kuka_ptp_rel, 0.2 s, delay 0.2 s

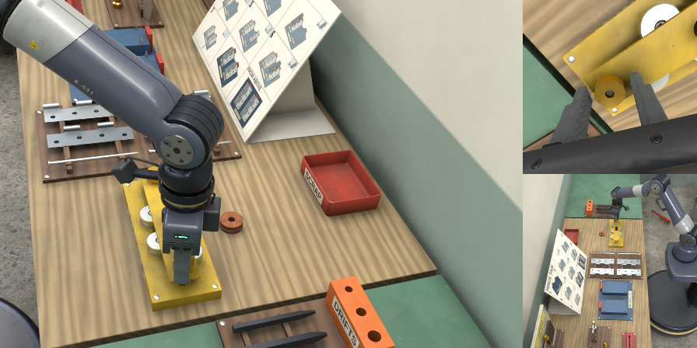R joints 34 51 68 0 61 164, 512 -301 60, -1 0 -100, 31 95 0, 42. Torso joints 464. Base. Camera 367 -879 719, 30 71 -64, 95 -31 10

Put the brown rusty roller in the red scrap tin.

PTP_REL {A1 -0.23, A2 -1.14, A3 -0.44, A4 0.01, A5 1.45, A6 -10.65}
GRIP(42.2)
